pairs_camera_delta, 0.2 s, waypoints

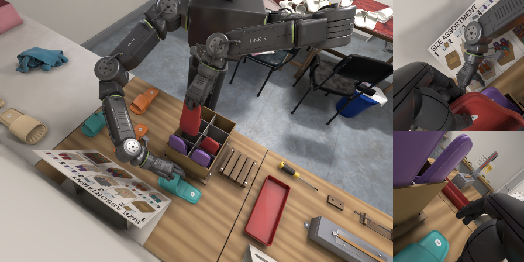R -94 164 792, 23 57 79, 93 10 -34, 76, tips 13 -5 104, 20 84 106, 5 84 105, -8 34 55, -18 33 50. L -14 -92 693, -11 51 86, 50 -71 49, 7, tips 11 -28 105, 20 -48 105, 5 -49 105, -9 -36 47, -18 -35 43. Base. Camera 1690, 11 -51 -86

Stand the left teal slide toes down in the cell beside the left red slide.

R: position x=-2 y=+8 z=+13 rotation rx=+0.0 ry=-0.1 rz=+0.1 grip=-1 thumb thumb_x=+0 thumb_y=+1 thumb_z=+1 middle middle_x=+0 middle_y=+0 middle_z=+0 ring ring_x=+0 ring_y=+0 ring_z=-1 little little_x=+0 little_y=+0 little_z=-1 | L: position x=-3 y=+8 z=+9 rotation rx=+0.8 ry=-0.1 rz=-1.0 grip=-7 thumb thumb_x=+2 thumb_y=-16 thumb_z=-5 index index_x=-2 index_y=+9 index_z=-4 middle middle_x=+0 middle_y=+7 middle_z=-3 ring ring_x=+0 ring_y=+0 ring_z=+0 little little_x=+0 little_y=+0 little_z=+0 | base forward=+0 left=+0 turn_left=+0.0
